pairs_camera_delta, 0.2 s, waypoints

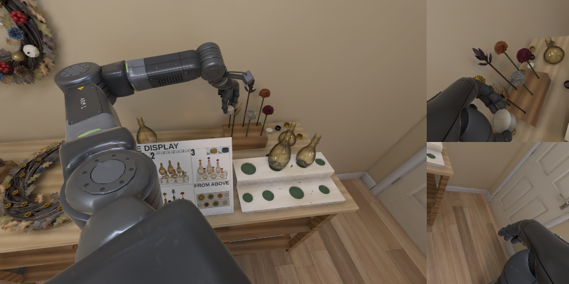R 514 451 116, 0 70 71, 66 -54 53, 96, tips 15 -12 123, 21 106 124, 4 106 125, -13 107 122, -28 104 102. L 58 -133 658, 0 69 72, -50 62 -60, 34, tips 15 -20 124, 24 -68 126, 7 -69 126, -10 -41 64, -22 -39 58. Base. Head 53 46. Camera 1482, 0 -70 -72

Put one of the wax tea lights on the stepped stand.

R: position x=+0 y=+0 z=+0 rotation rx=+0.0 ry=-0.1 rz=+0.1 thumb thumb_x=+0 thumb_y=+0 thumb_z=+0 index index_x=+0 index_y=+0 index_z=+0 ring ring_x=+0 ring_y=+0 ring_z=+0 little little_x=+0 little_y=+0 little_z=+0 | L: position x=+21 y=+39 z=-41 rotation rx=-0.5 ry=+1.8 rz=+1.8 grip=-15 thumb thumb_x=+0 thumb_y=-3 thumb_z=+0 index index_x=+0 index_y=+2 index_z=+0 middle middle_x=+0 middle_y=+2 middle_z=-1 ring ring_x=+0 ring_y=+0 ring_z=+0 little little_x=+0 little_y=+0 little_z=-1 | base forward=+0 left=+0 turn_left=+0.0
